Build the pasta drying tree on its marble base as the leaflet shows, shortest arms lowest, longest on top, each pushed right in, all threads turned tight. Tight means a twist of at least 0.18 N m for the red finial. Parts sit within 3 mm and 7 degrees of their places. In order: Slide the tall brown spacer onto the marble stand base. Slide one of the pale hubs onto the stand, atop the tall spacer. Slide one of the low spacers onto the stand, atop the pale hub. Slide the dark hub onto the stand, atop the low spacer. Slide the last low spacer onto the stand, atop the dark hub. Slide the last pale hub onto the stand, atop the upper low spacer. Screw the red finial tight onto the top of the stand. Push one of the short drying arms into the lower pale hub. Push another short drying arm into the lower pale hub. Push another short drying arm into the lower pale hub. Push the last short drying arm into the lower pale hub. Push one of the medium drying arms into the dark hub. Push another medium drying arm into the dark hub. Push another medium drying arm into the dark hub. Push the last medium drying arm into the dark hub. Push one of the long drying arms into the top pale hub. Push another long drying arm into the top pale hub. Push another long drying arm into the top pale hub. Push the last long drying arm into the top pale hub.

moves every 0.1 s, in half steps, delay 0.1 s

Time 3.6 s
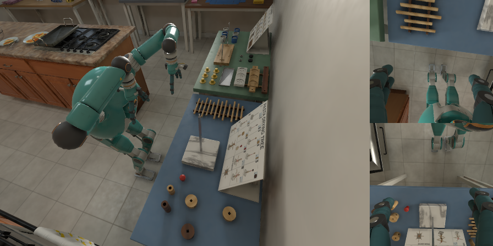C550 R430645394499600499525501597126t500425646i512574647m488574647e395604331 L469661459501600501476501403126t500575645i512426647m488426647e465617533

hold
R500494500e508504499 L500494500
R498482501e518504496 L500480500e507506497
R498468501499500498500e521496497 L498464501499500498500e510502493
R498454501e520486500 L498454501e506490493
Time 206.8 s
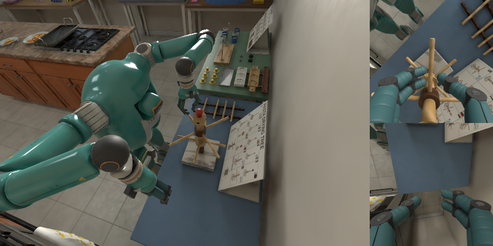C550 R462632290516599494593483468034t500474646i512525646m488525647e380590282 L489654397501600498589500545018t500518645i512483646m488483646e515605469

B464514502
B459516502
B463514502
B475509502
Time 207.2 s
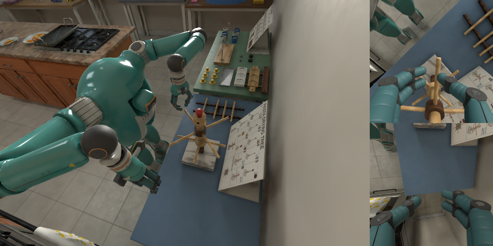C550 R452631300516598494593483469034t500474646i512525646m488525647e370590291 L478654407501600498589500545018t500518645i512483646m488483646e504605478

B490503501
hold
hold
hold
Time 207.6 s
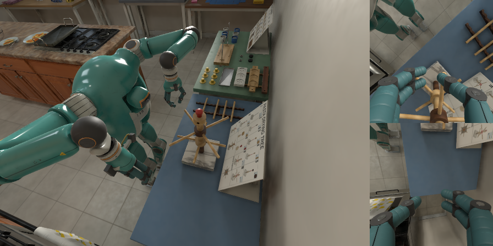C550 R447632304516598494593483469034t500474646i512525646m488525647e365590295 L473654411501600498589500546018t500518645i512483646m488483646e498605483

hold
hold
hold
hold
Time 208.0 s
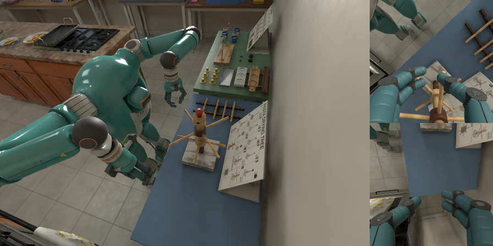C550 R447632304516598494593483469034t500474646i512525646m488525647e365590295 L473654411501600498589500546018t500518645i512483646m488483646e498605483

hold
hold
L506492508500502500500
L516492517502506499500
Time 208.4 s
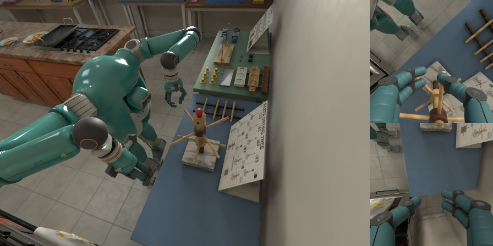C550 R447632304516598494593483469034t500474646i512525646m488525647e365590295 L473654411501600498589500546018t500518645i512483646m488483646e498605483

L529522534502510499500
L542556550503516501500
L551576561504520500500
L555580566504524498500
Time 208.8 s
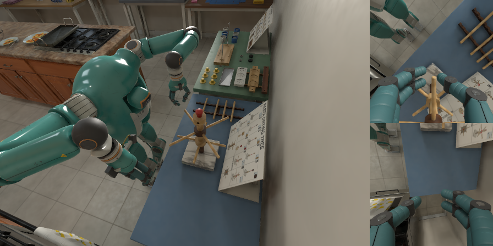C550 R447632304516598495593483469034t500474646i512525646m488525647e365590295 L481661419501600500593499537018t500518645i512483646m488483646e498611495

L554576569501526497500
L555574575499530498500
L557566578497534499500
L557558583496538500500
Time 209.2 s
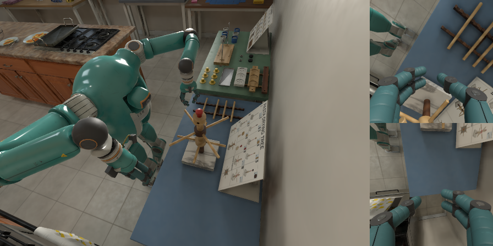C550 R447632304516598495593483469034t500474646i512525646m488525647e365590295 L493678435501600500599499517018t500518645i512483646m488483646e493619513

L557556585495540498500
L553558587496538497500e457502573
L552562586499534498500e464500555
L550566582504532500500
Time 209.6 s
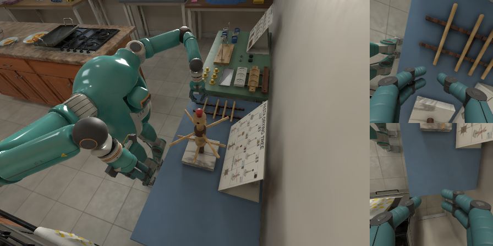C550 R447632304516598494593483469034t500474646i512525646m488525647e365590295 L503689451501600496600499492018t500518645i512483646m488483646e486620526

L544568574504526500500
L538566564504520500500
L525556543504512500500
L511542521502506499500
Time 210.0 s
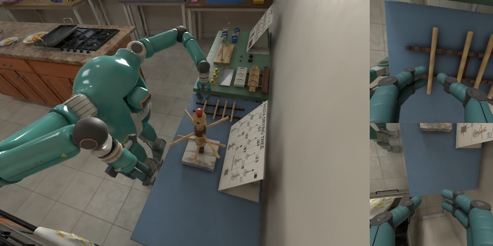C550 R447632304516598494593483469034t500474646i512525646m488525647e365590295 L514705469500600500596500471018t500518645i512483646m488483646e481624533

L504522507
hold
hold
hold
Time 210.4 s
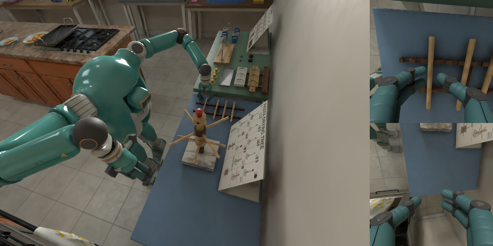C550 R447632304516598494593483469034t500474646i512525646m488525647e365590295 L515709470500600500595500470018t500518645i512483646m488483646e480626533

L494516489
L492534481
L492542484
L495540491500502500500
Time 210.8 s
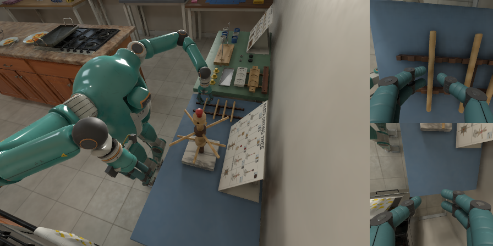C550 R447632304516599494594483469034t500474646i512525646m488525647e365590295 L513715468500600500595500470018t500518645i512483646m488483646e482629531

L498532496
L499522498500500500500
hold
hold
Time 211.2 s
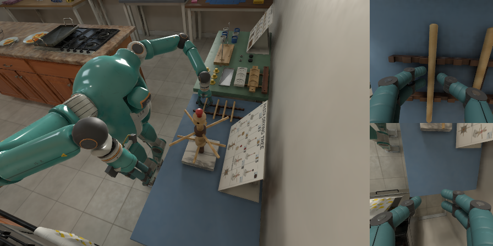C550 R447632304516598494593483469034t500474646i512525646m488525647e365590295 L513720467500600500595500469018t500518645i512483646m488483646e482632530

hold
Lt500495500i500504500m500505500
hold
Lt500495500i500504500
Lt500495500i500504500m500505500
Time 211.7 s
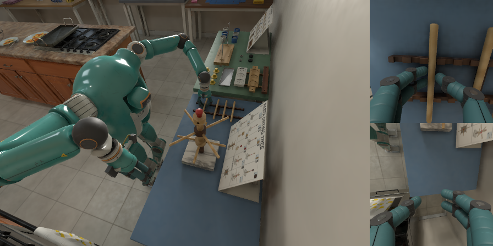C550 R447632304516598494593483469034t500474646i512525646m488525647e365590295 L513720467500600500595500469011t500514646i512486646m488487647e482632530

Lt500500499i500505500m500501500
Lt500497499i500502499m500502499
Lt500493497i500504498m500505498
Lt500488495i500506497m500508497
